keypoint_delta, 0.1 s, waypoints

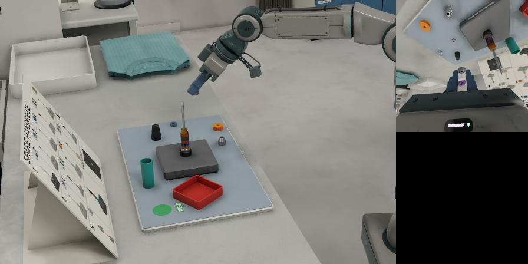R -44 673 1518, -62 77 16, -26 -1 -97, 18. Base. Camera 852, -2 47 88, 100 5 0

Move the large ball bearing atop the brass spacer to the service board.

R509551524496500484505500518 B501500500
